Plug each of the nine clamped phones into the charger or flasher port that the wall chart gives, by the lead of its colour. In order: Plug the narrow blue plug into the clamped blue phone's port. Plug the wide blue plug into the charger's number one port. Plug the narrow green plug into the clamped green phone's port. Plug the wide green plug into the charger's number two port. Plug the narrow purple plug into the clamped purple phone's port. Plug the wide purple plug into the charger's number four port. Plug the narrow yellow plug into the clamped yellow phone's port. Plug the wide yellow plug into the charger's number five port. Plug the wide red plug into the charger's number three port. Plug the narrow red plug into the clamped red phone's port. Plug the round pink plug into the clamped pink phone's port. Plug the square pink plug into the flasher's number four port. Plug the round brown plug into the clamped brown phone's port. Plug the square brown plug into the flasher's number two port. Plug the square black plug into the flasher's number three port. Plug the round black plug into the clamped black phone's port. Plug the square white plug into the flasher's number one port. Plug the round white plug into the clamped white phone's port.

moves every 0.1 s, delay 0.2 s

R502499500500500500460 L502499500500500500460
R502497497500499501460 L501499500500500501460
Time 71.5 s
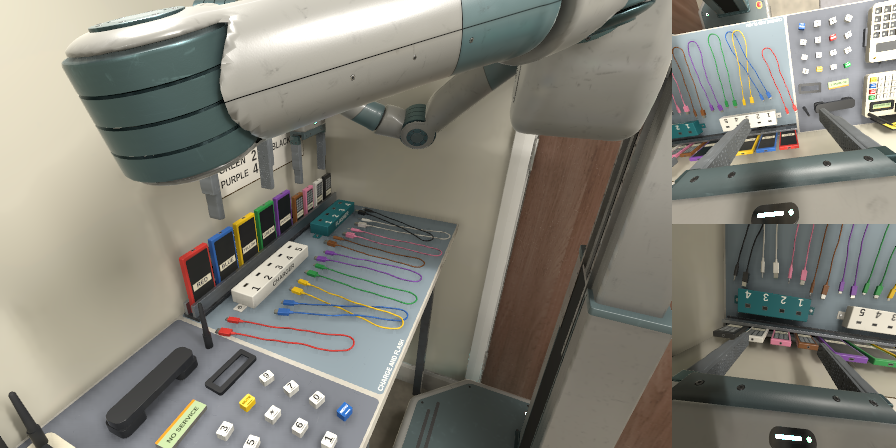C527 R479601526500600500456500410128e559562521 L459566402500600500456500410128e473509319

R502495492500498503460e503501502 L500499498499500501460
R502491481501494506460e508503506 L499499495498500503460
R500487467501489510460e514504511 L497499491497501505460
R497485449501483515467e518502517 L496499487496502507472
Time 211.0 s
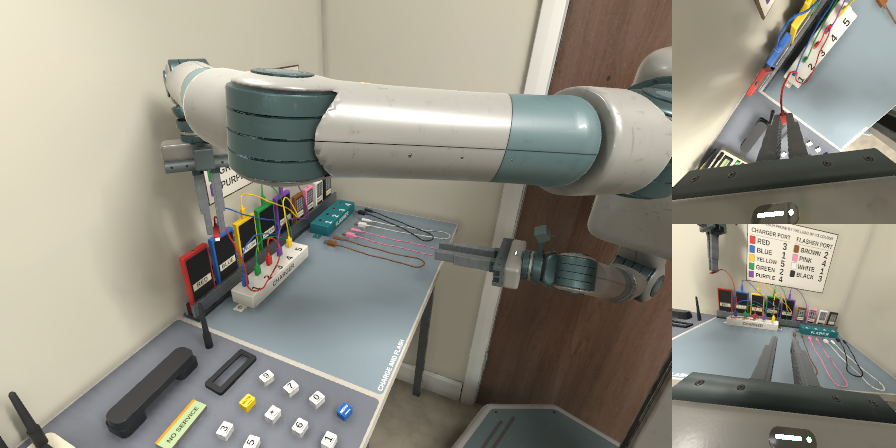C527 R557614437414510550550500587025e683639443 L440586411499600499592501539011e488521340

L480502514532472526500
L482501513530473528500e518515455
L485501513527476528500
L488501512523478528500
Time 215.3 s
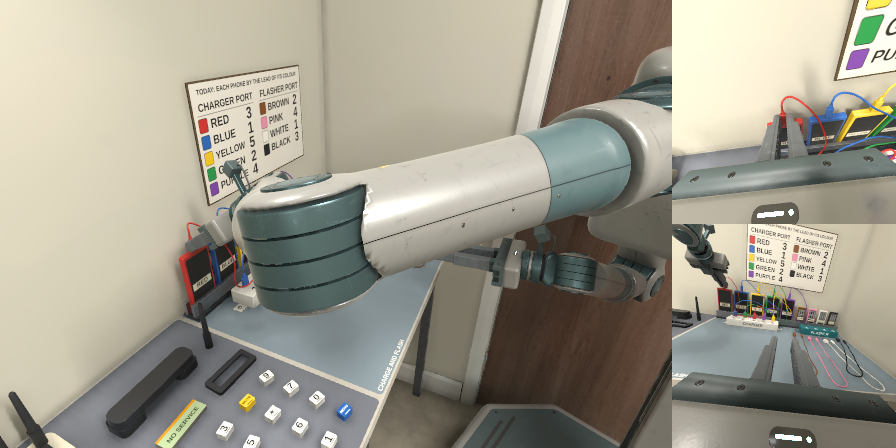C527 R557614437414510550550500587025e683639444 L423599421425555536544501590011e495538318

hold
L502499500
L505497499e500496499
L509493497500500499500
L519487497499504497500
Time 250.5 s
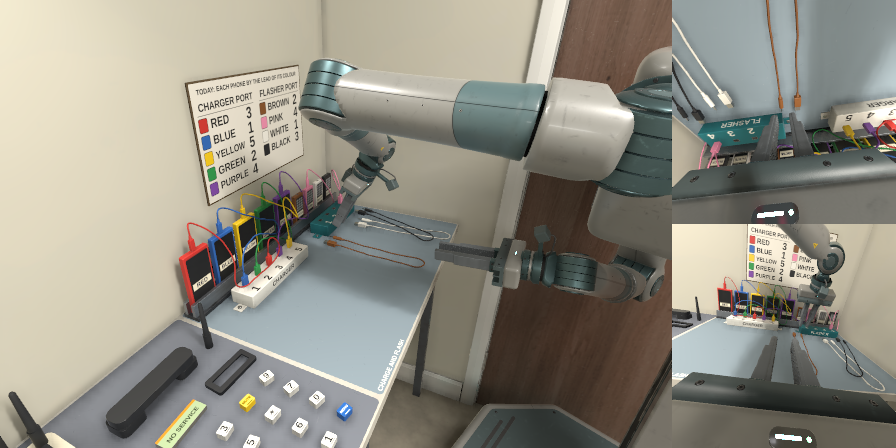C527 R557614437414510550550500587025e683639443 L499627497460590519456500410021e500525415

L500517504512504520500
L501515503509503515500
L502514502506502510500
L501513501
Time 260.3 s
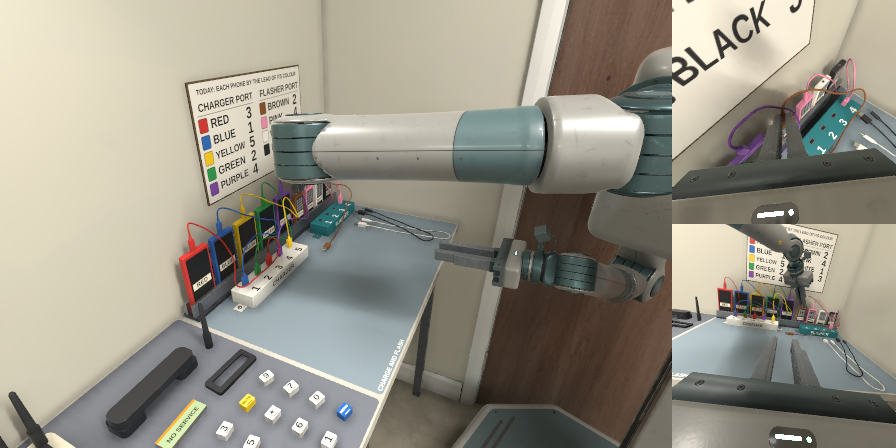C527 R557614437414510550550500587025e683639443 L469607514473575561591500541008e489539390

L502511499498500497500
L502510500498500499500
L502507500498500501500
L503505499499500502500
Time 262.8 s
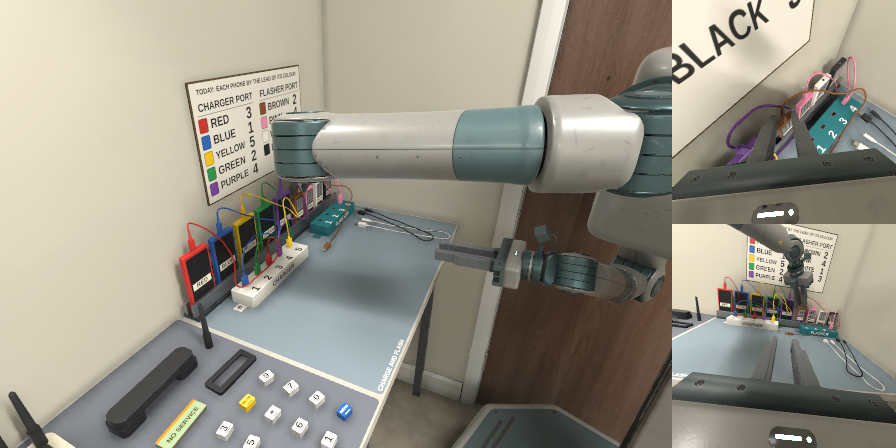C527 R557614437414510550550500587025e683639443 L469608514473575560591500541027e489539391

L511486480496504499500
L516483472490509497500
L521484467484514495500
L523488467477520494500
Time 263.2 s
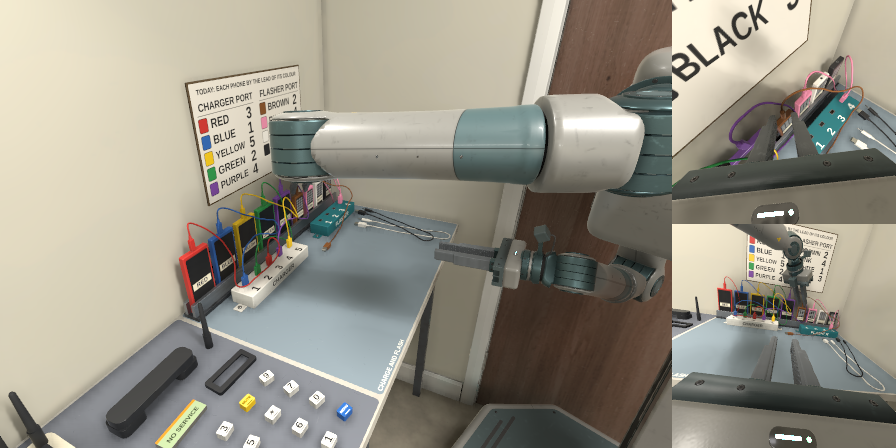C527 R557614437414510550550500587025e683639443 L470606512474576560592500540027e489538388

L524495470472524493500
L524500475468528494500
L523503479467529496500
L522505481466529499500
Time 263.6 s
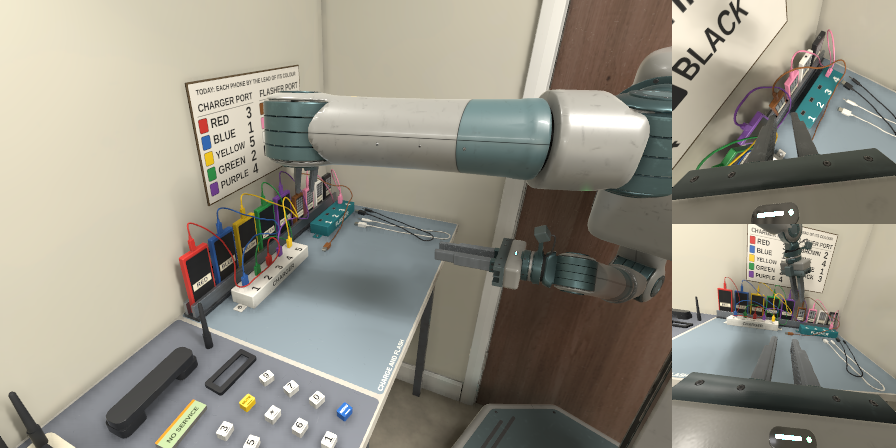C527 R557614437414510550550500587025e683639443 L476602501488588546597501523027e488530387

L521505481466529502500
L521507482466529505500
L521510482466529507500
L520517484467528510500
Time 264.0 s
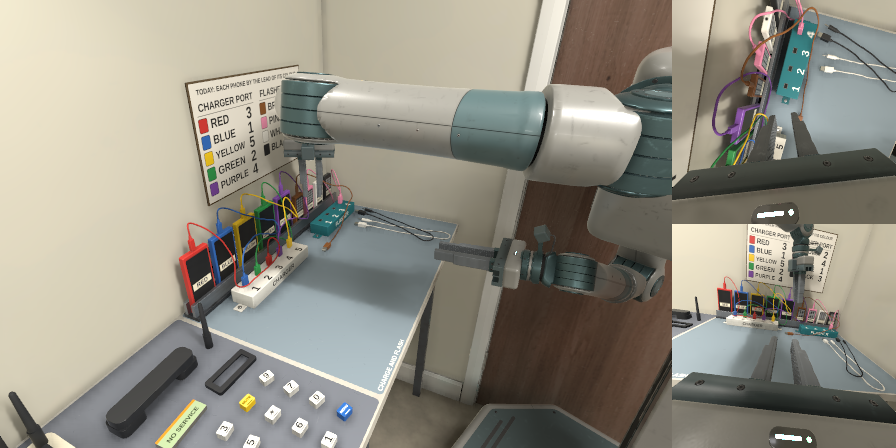C527 R557614437414510550550500587025e683639443 L483604495500599513600501491027e493526402

L518527485470526512500
L516538487475522512500
L512546490481518510500
L509545493487512507500
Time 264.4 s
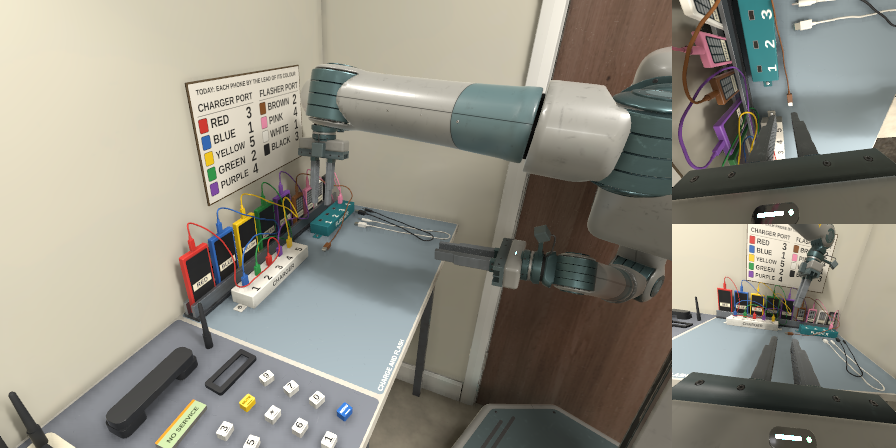C527 R557614437414510550550500587025e683639443 L489609490491597479592500461027e503526421

L505535496
L503523498
hold
hold
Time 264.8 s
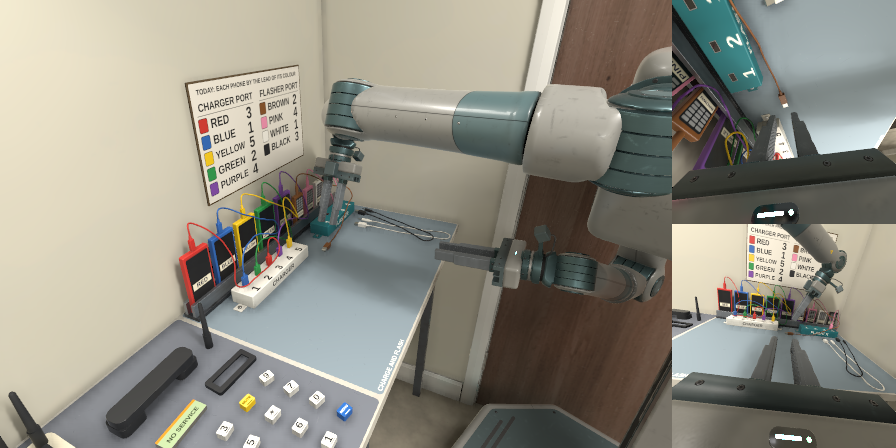C527 R557614437414510550550500587025e683639443 L492623487478591465584499446027e510534430

hold
hold
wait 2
L500499499
hold
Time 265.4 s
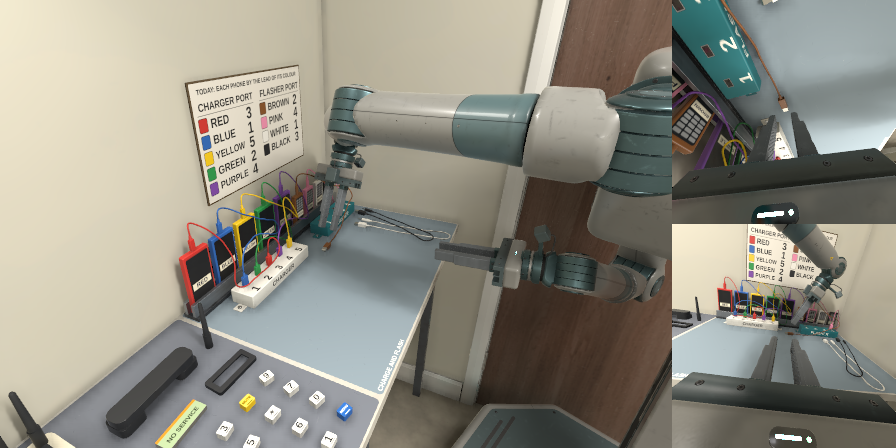C527 R557614437414510550550500587025e683639443 L492626487477591464584500446027e510536431

hold
L500501499498499502500
L500504498494498504500
L500511498488496508500
L500516497483495510500
L500519498482494511500
L500517498483495511500
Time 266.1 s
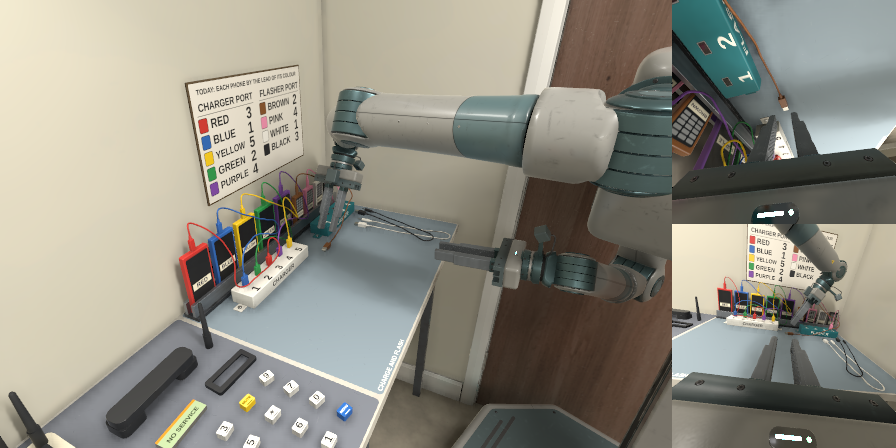C527 R557614437414510550550500587025e683639443 L491628487475588459585500448027e513538435

L501515498488496508500
L502513498
L501512498
L500511498
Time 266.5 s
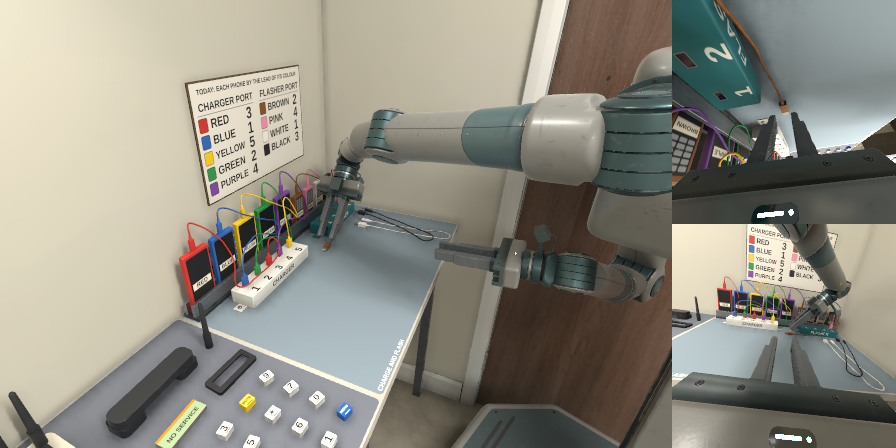C527 R557614437414510550550500587025e683639443 L491634487470576442588499453027e531552448

L501509498
L501506498
hold
hold
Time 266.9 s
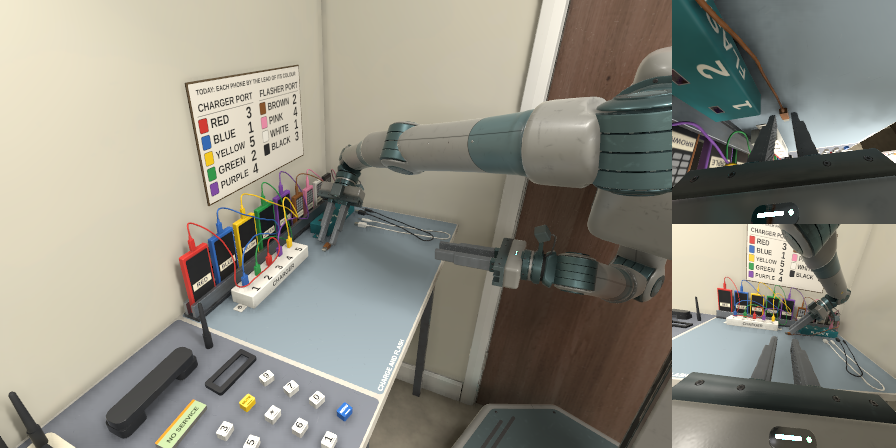C527 R557614437414510550550500587025e683639443 L491638486469574440589499454027e539558452

hold
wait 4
L501498497
hold
hold
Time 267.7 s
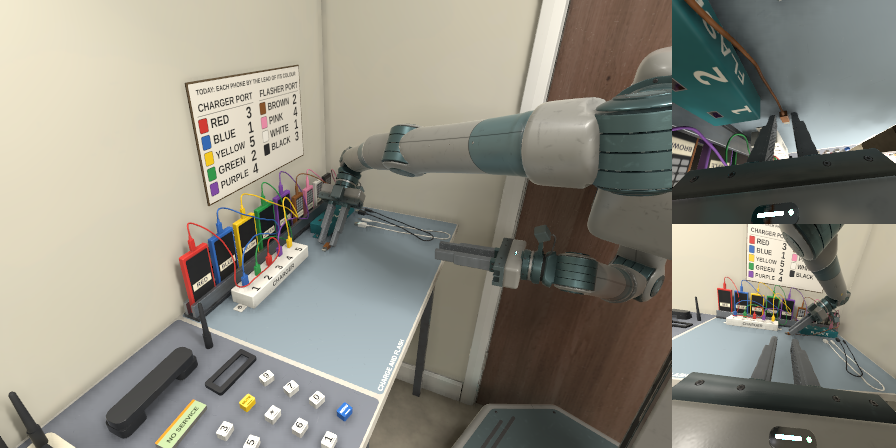C527 R557614437414510550550500587025e683639443 L491639486469574440589500454027e539559452

hold
hold
L502500498503498499500
L502500498507495497500
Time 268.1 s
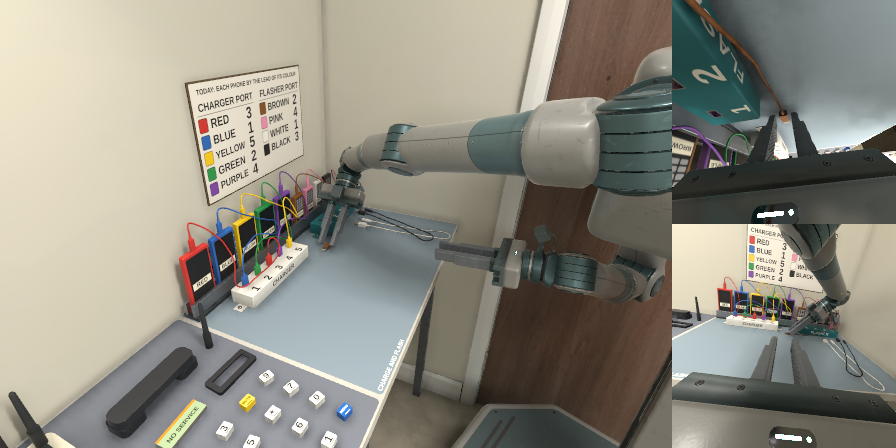C527 R557614437414510550550500587025e683639443 L491639486469574440589500454027e538559451

L502500498510493496500
L502500499511493495500
L502499499508494496500
hold
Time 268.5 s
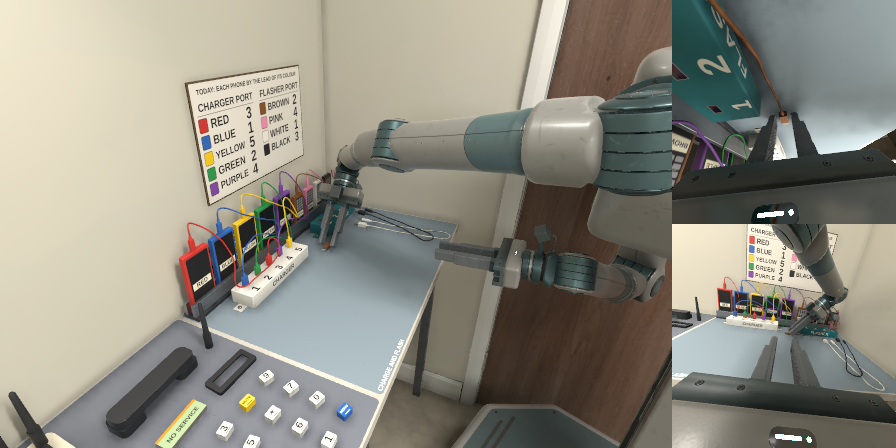C527 R557614437414510550550500587025e683639443 L491639486474579444591501458027e533556448

hold
hold
hold
hold
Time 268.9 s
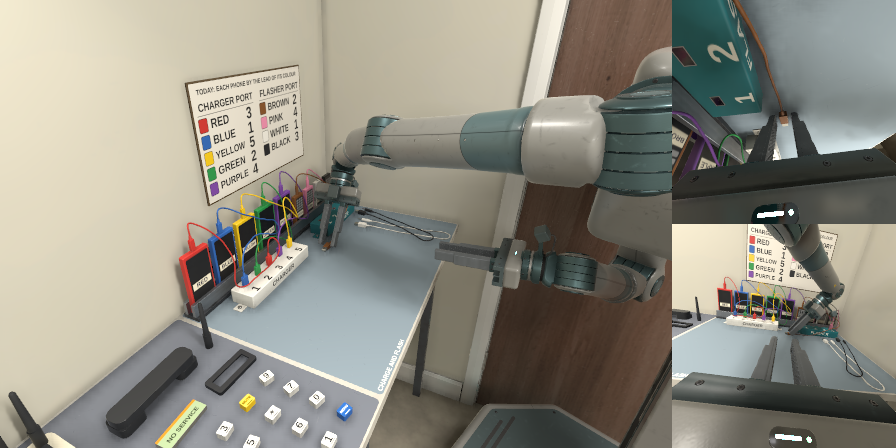C527 R557614437414510550550500587025e683639443 L491640486478582448592500462027e527553445

L501499499500500500473
hold
L501499499
hold
hold
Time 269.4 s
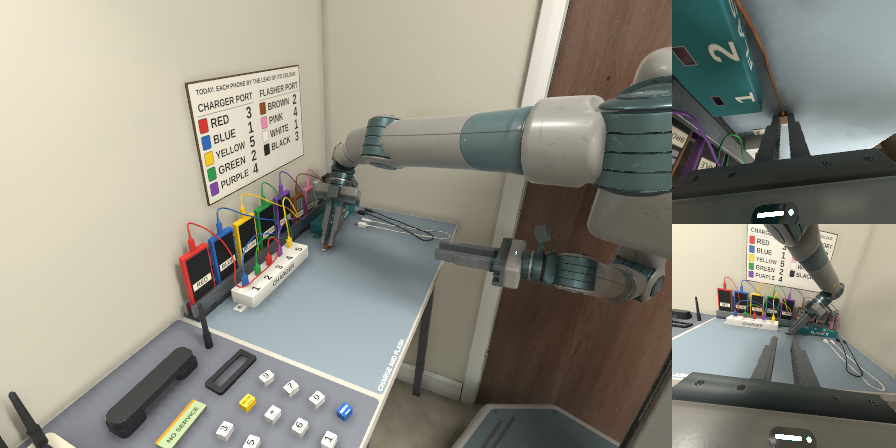C527 R557614437414510550550500587025e683639443 L491640486478582447592500462014e527553445

hold
L501497499
L501492499
L501484499
L501473498
L501463498
L501455498
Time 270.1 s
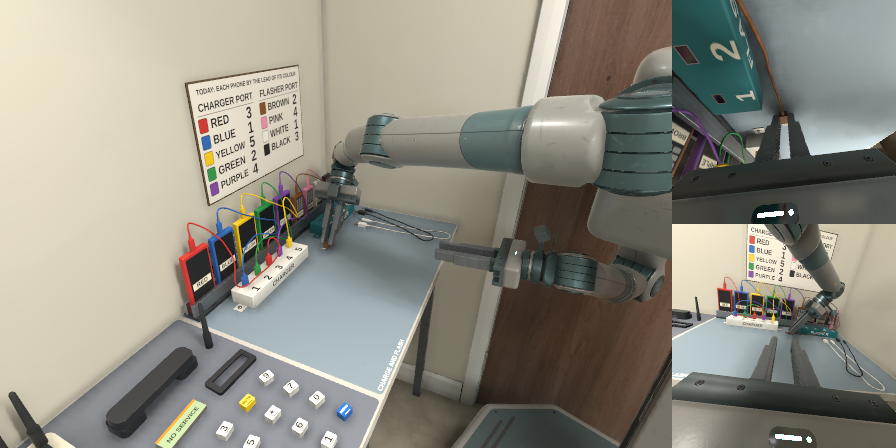C527 R557614437414510550550500587025e683639443 L491638486478582448592500462014e526552445

L501448501502498499500
L501443503506494497500
Re500500501 L501444508512488496500e481459485
L502451512518481494500
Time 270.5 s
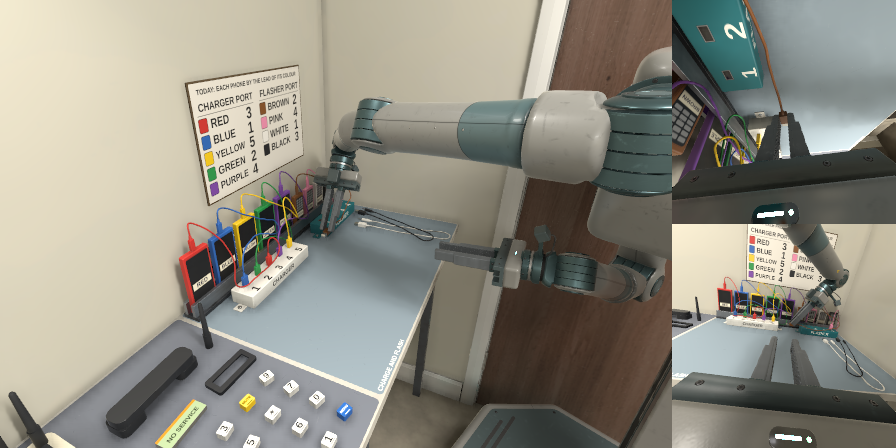C527 R557614437414510550550500587025e683639443 L491626486478583448592500462014e521542442

L502464518524475494500
L502478521529471494500
L502490523532470496500
L502497525533469499500
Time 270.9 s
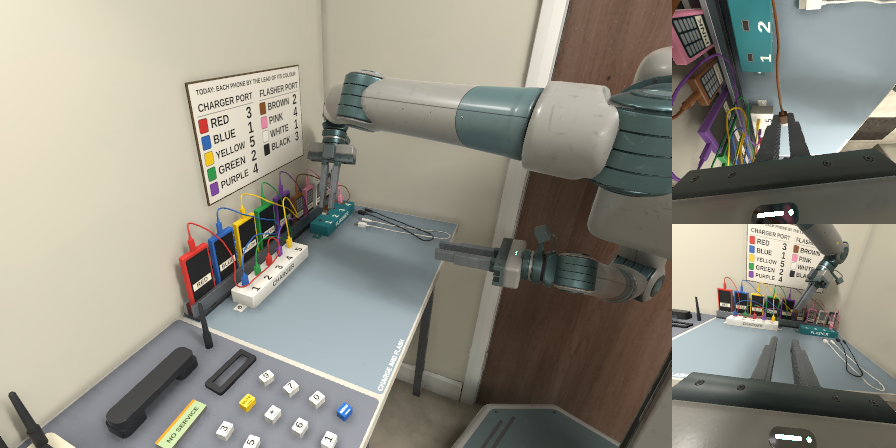C527 R557614437414510550550500587025e683639443 L491610490490591460598501478014e514529435

L503500526533468502500
L503502527533468504500
L503502528533468507500
L503502528533469510500
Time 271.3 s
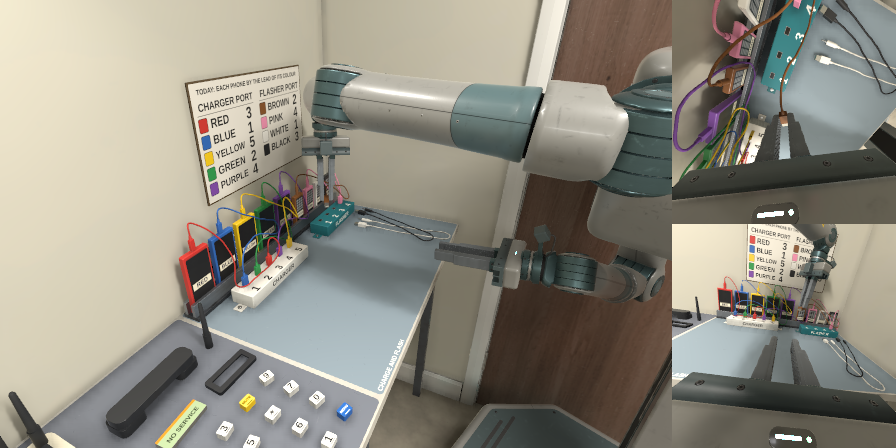C527 R557614437414510550550500587025e683639443 L491608498499600492599502512014e502526420

L504502528531469513500
L504502529530469516500
L504502530528469518500
L504502531526469521500
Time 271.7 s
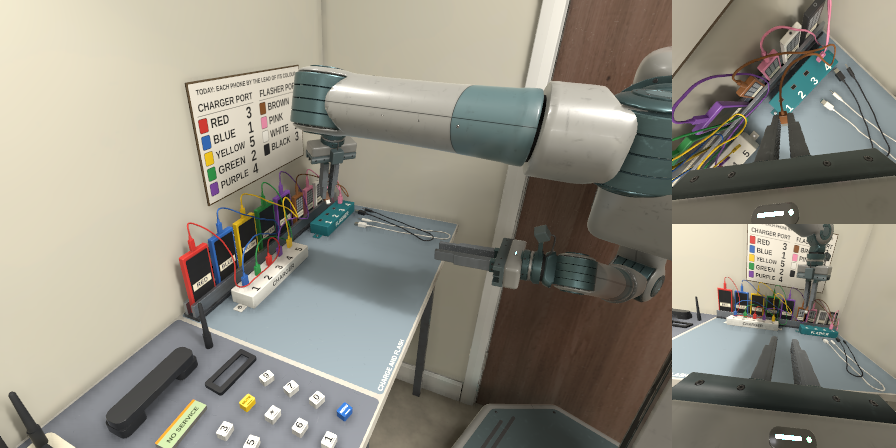C527 R557614437414510550550500587025e683639443 L491609506485596524589502546014e495525407

L503503530524470522500
L501506529522471524500
L500516525518474522500
L500529520514479519500
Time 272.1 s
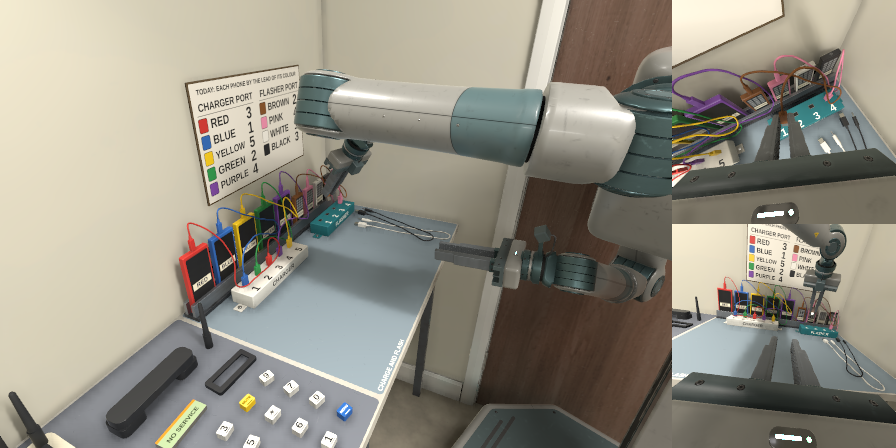C527 R557614437414510550550500587025e683639443 L492610516455580539568502574014e498528413

L500535513509485514500
L500534506
L500524502
L501513499501498502500
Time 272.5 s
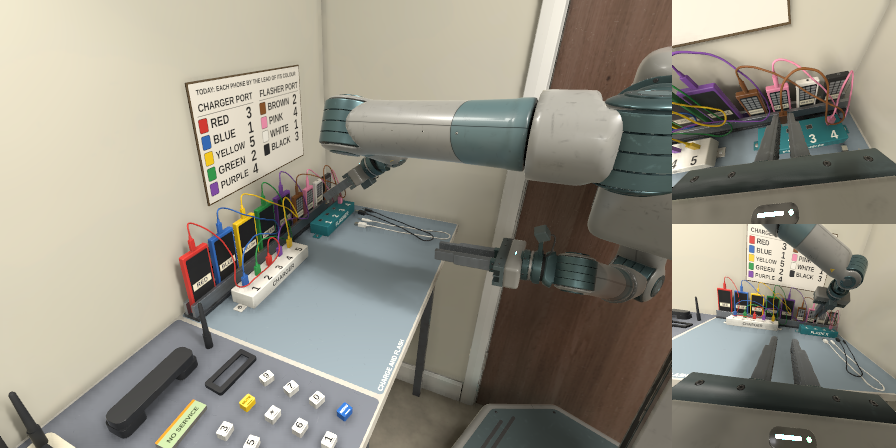C527 R557614437414510550550500587025e683639443 L491618523431562537547500588014e507541427

L501505499e504503504
hold
L501500499500500500500
hold
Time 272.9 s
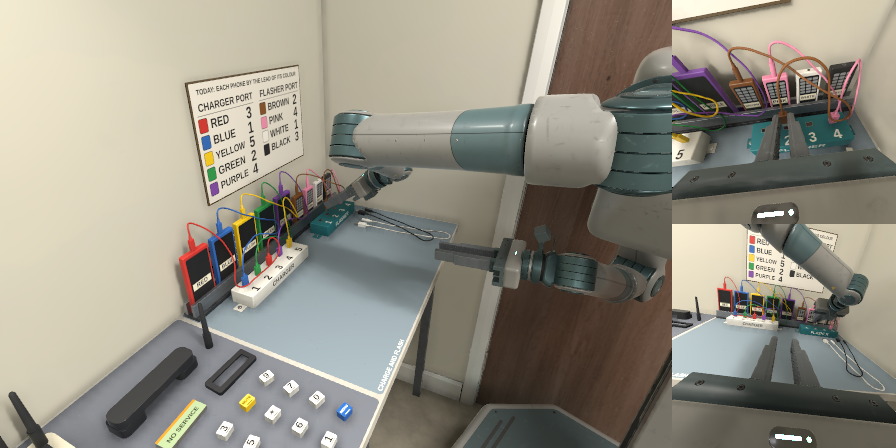C527 R557614437414510550550500587025e683639443 L491624524427558535544500590014e510547430

hold
L500500500
L500502501
L501503501
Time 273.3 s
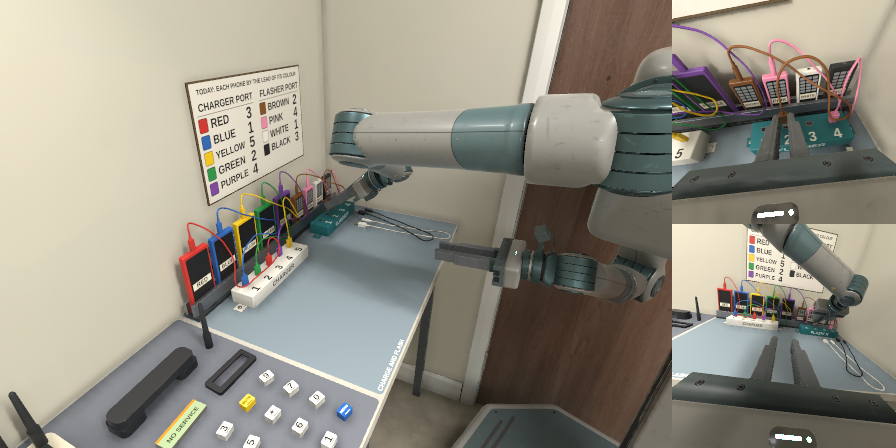C527 R557614437414510550550500587025e683639443 L491624523427558535544500590014e511547430

L501504501
L501504500
L501504500
L501505500
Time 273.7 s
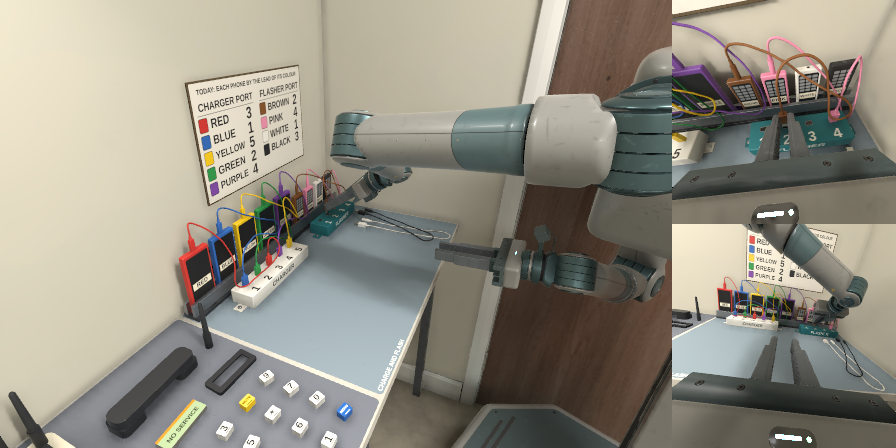C527 R557614437414510550550500587025e683639443 L491626524427558535544500590014e511547430

L501506500
hold
L501502499
L501501499500500499500
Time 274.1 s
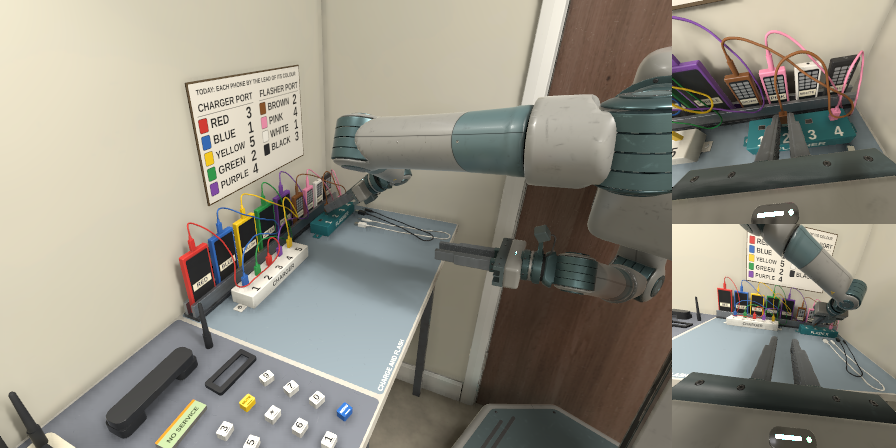C527 R557614437414510550550500587025e683639443 L491627524427558535544500590014e511549431

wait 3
L501502499
L501503499499500499500
L501506499
L500509499499500498500
L500511499
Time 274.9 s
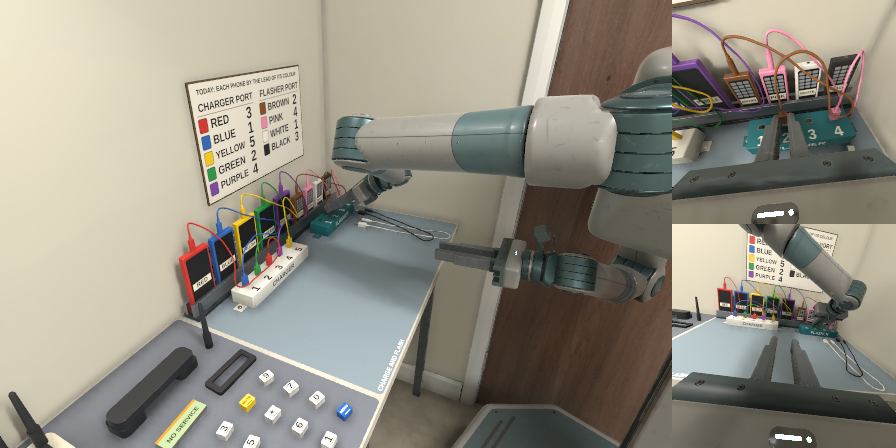C527 R557614437414510550550500587025e683639443 L491628524427558536544500590014e512549431

L500512499499500498500
L500512499499500497500
hold
hold
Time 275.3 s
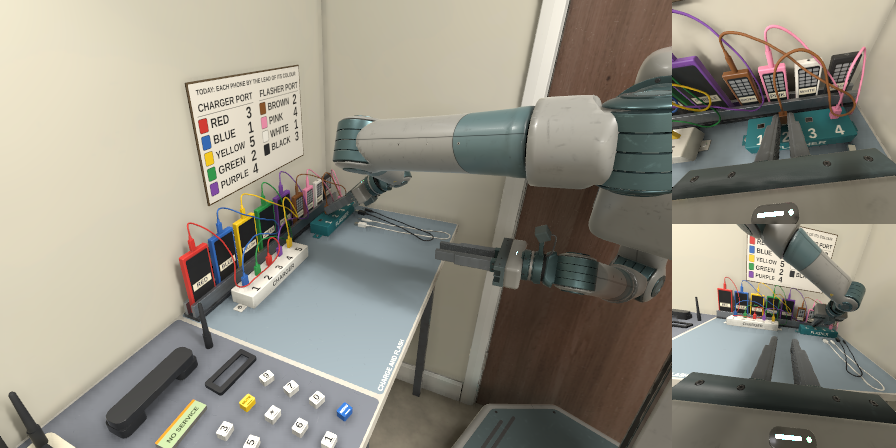C527 R557614437414510550550500587025e683639443 L491629524427559535544500590014e512550431

L501506499499501500500
L501505499
L501503499
L501503499499500499500
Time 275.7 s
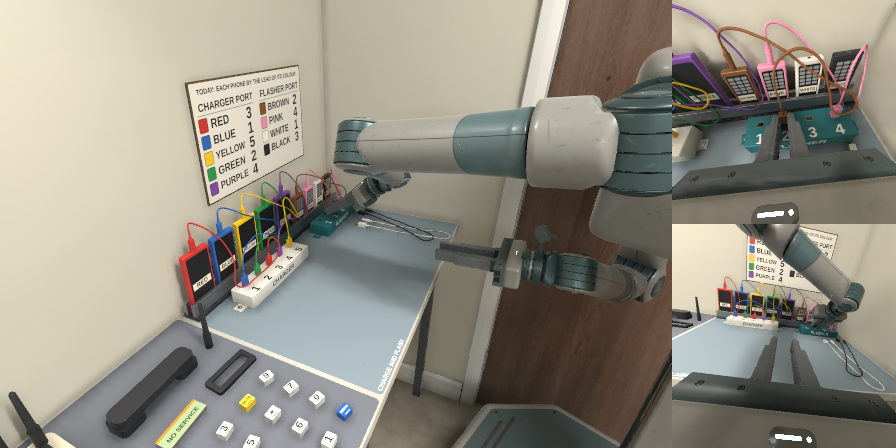C527 R557614437414510550550500587025e683639443 L491630524427559535544500590014e512551431

hold
hold
hold
L501500499500500499500
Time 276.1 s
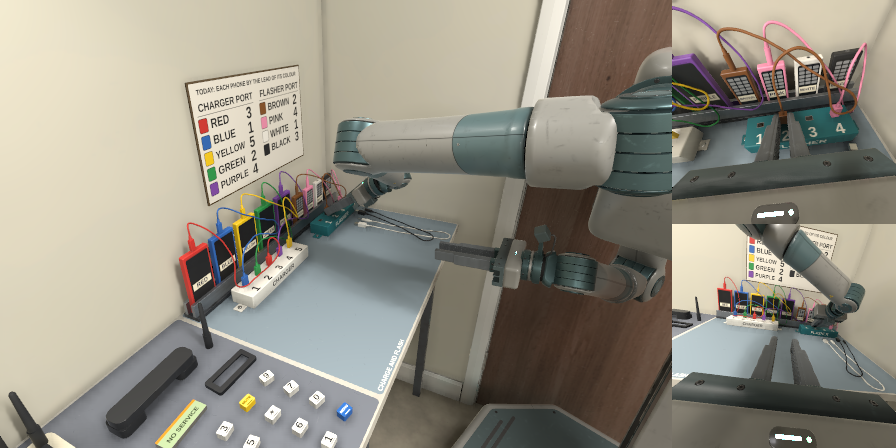C527 R557614437414510550550500587025e683639443 L491630524427558535544500590014e512551431

L501498499
L501497499500500500500
hold
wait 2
L501497499500500500513
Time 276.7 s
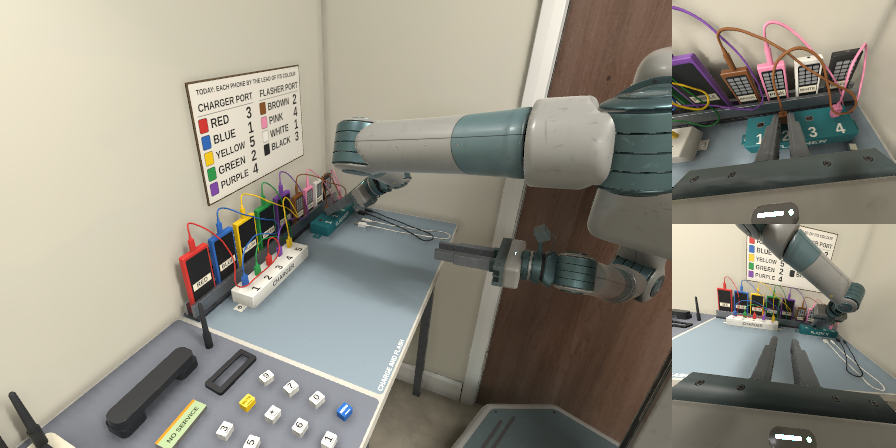C527 R557614437414510550550500587025e683639443 L491630524427559536544500590014e512551430

hold
hold
hold
L502498499
L504496498
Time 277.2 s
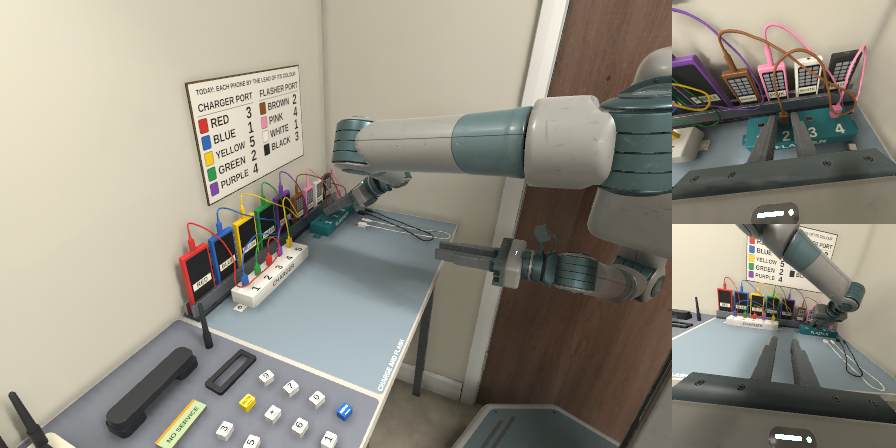C527 R557614437414510550550500587025e683639443 L491629524427559536544500590027e512550430

L510491495
L516484491
L522478489e497485500
L523473489
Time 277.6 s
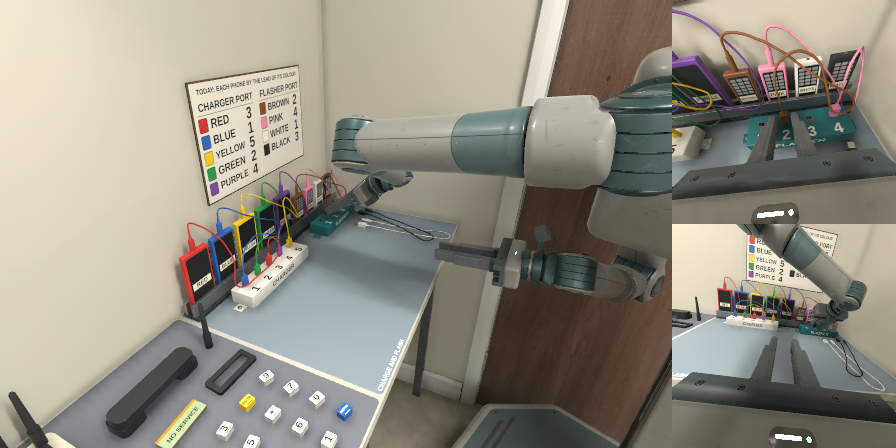C527 R557614437414510550550500587025e683639443 L493628523427559535544500590027e511550430

L520469490499502499500
L515463491498505496500
L509464491495512492500
L507473490491520487500
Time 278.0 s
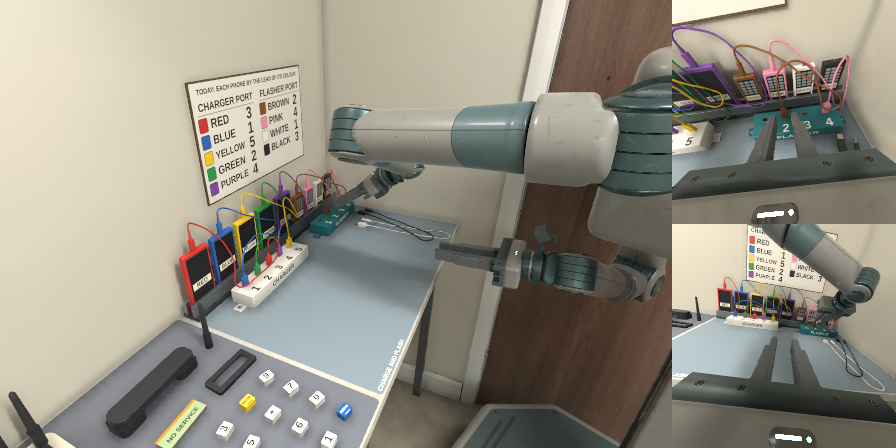C527 R557614437414510550550500587025e683639443 L500620520428559536545500589027e510545430

Re498500501 L505484488486527483500e469464456
Re498500500 L505491486483533480500e471464454
L505494486480536480500e478463461
L506495487479537482500e486465471
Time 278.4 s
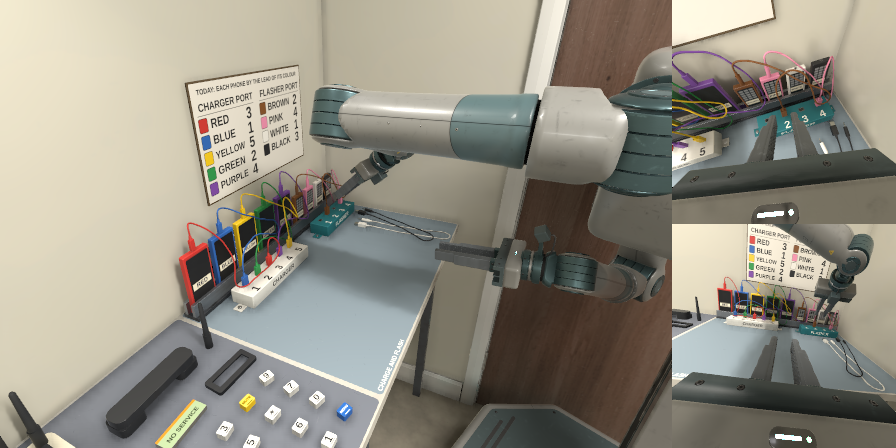C527 R557614437414510550550500587025e683639443 L502612517445572543563502578027e502534420

L505495489479536485500e494473485
L505495491479535487500e500483497
L505495493478535489500
L505495495477537492500
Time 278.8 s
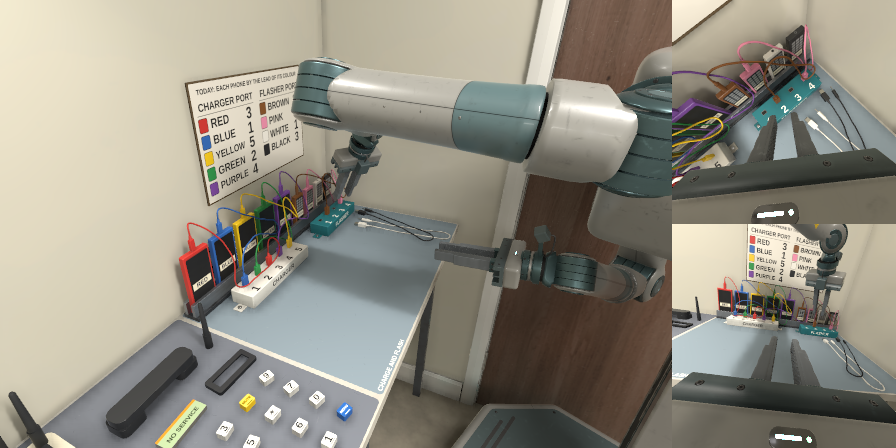C527 R557614437414510550550500587025e683639443 L503611512477589539588502547027e497523410

L506495495476539495500
L507496496476540498500
L507496498477540500500
L507496500478540503500
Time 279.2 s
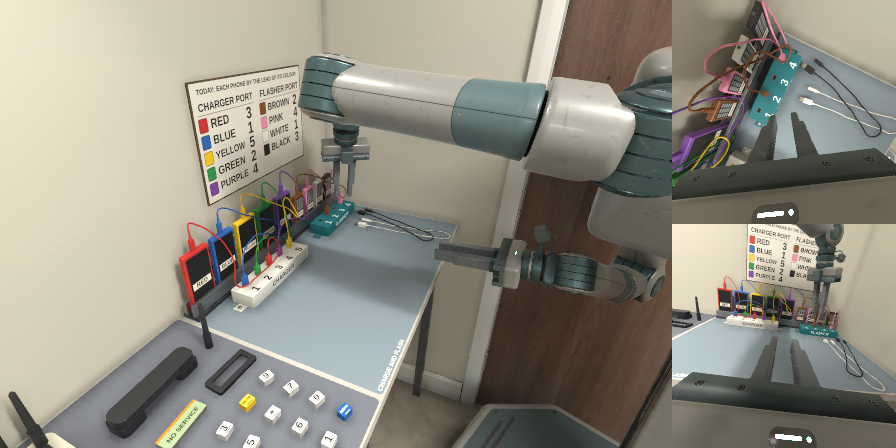C527 R557614437414510550550500587025e683639443 L503610511497598520600501509027e499522414

L507496503480540505500
L508497505482539507500
L508497507484539508500
L508497510486539509500
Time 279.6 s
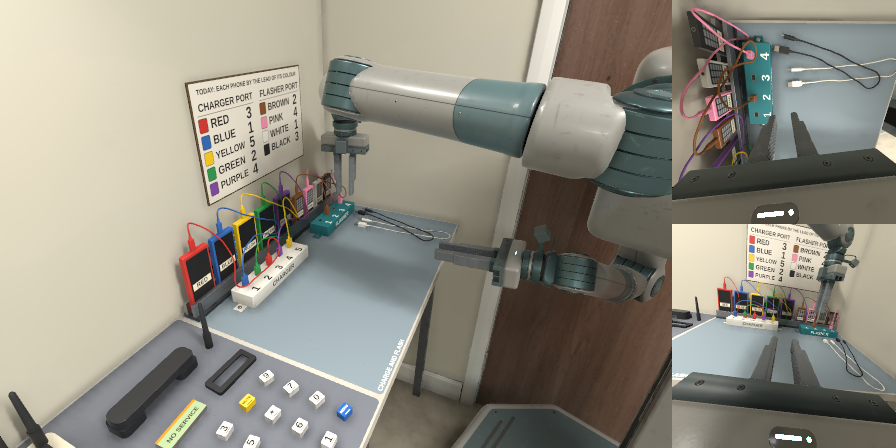C527 R557614437414510550550500587025e683639443 L505609511499600497594500465027e508524428

L508497512488540510500
L509497514491540511500
L509497516493540510500
L510498518495539510500
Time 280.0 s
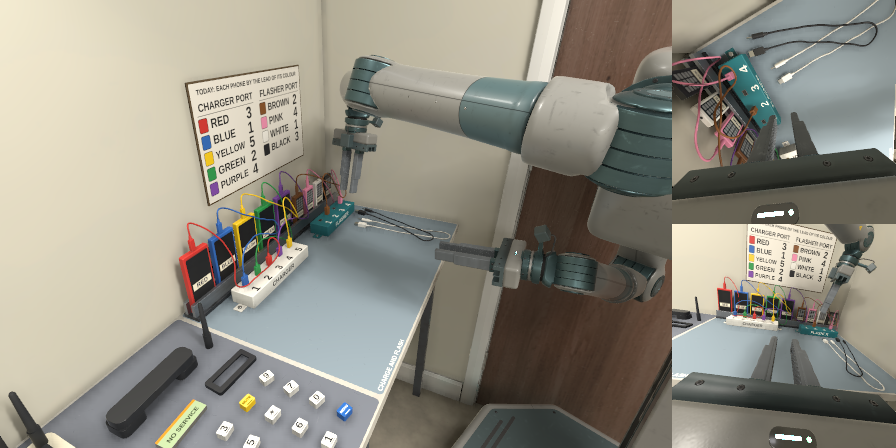C527 R557614437414510550550500587025e683639443 L508609514485598485570499429027e519525440

L511498520496539509500
L512498523498539508500
L513498524498539507500
L513498525500539506500
